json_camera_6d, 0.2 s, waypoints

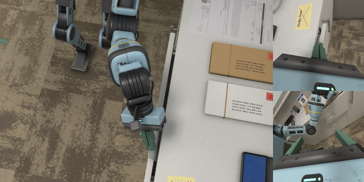R -329 -188 845, 84 28 47, -35 93 7, 110. L 40 155 921, 22 85 48, -90 -2 44, 2. Camera 945, 0 -36 -93
{"right": {"position": [-0.329, -0.188, 0.845], "rotation": [0.421, 0.226, -0.879, -0.354, 0.932, 0.071], "gripper": 0.110}, "left": {"position": [0.040, 0.155, 0.921], "rotation": [-0.378, 0.531, -0.759, -0.900, -0.018, 0.435], "gripper": 0.002}}

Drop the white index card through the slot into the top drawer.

{"right": {"position": [-0.330, -0.188, 0.845], "rotation": [0.421, 0.226, -0.879, -0.354, 0.933, 0.071], "gripper": 0.110}, "left": {"position": [0.045, 0.160, 0.932], "rotation": [-0.372, 0.528, -0.764, -0.900, -0.006, 0.435], "gripper": 0.004}}
